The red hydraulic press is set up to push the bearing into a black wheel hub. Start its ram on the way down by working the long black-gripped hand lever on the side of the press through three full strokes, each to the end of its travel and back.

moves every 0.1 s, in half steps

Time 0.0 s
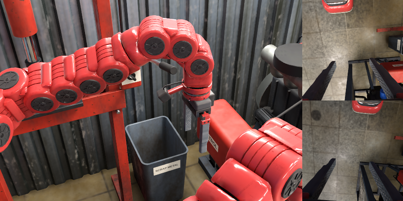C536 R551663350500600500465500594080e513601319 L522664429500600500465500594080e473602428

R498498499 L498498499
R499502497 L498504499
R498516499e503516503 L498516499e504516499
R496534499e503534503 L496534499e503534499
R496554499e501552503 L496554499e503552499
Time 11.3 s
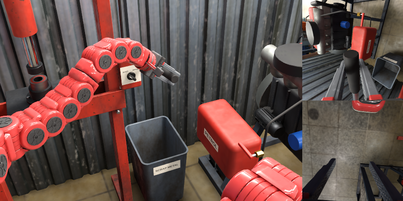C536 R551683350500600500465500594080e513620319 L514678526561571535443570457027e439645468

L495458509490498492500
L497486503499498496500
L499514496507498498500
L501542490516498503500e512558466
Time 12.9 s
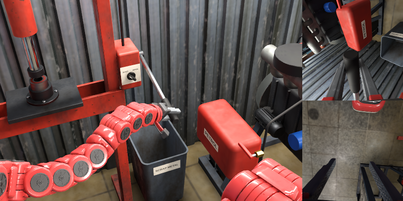C536 R551683349500600500465500594080e514620319 L514721527551554567432573493027e449689442

L488580523521500512500
L488562521516500508500
L490548518513502506500
L492534512509502505500
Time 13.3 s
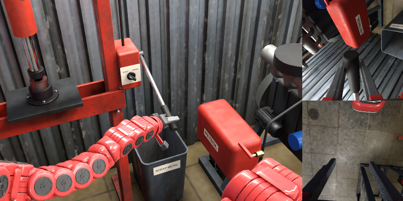C536 R551683350500600500465500594080e514620319 L513731530548549573429570500027e448697442

L495524509
L495516507
hold
hold
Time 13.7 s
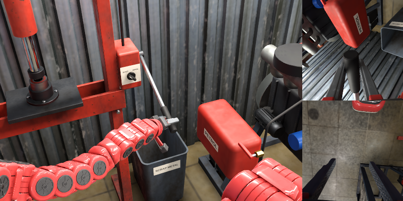C536 R551683350500600500465500594080e514620319 L513733531548548574428569502027e448698442

hold
L498496499496500501500
L501482492492500497500
L504452482483500494500
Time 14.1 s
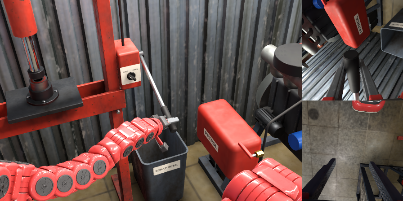C536 R551683350500600500465500594080e514620319 L513732530548549573428570501027e448697442

L507426475474500491500
L508396471467502486500e504414520
L510378472461502484500
L508366477460502482500
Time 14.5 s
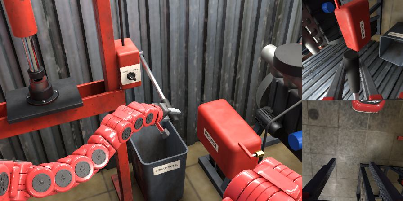C536 R551683350500600500465500594080e513620319 L514718526551558564432572488027e449685443

L505358485458502481500
L503354492458500481500
L499356502459500479500
L497362509460500480500
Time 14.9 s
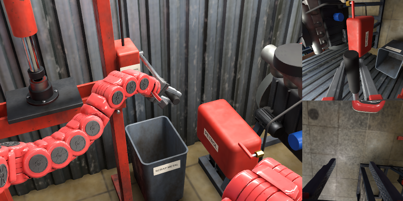C536 R551683350500600500465500594080e513620319 L515696523556567548438573471027e446665454

L493372514464500481500
L492392516470500483500
L492412516477498488500
L493438514484498490500
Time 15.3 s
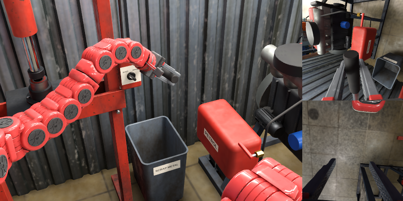C536 R551683350500600500465500594080e513620319 L514678525561571535443570457027e439646468

L494458511492498493500
L496484505499498496500
L499512497507498498500
L501542492516500501500e510562472
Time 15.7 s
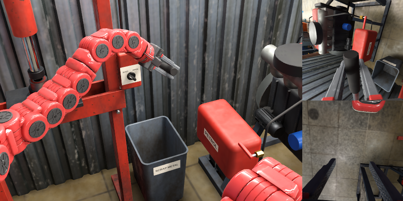C536 R551683350500600500465500594080e513620319 L514674526562571533445570454027e438642470

L505570487523500506500e519584452
L505590485527500507500
L503608486530500510500
L501616490534500512500
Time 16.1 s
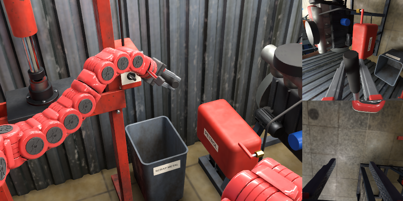C536 R551683350500600500465500594080e513620319 L515686524560568543442573465027e442657461

L501620496535500514500e544620416
L497624501535500514500
L495628507535500516500
L493628514536500517500
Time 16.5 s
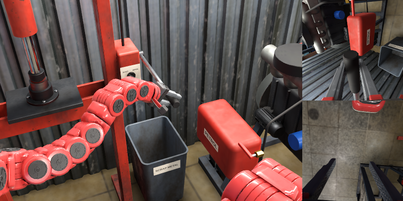C536 R551683349500600500465500594080e513620319 L515704524555562556437575479027e448675448

L489626519535500516500
L487618525533500516500
L486608527531500515500
L486594527528500512500
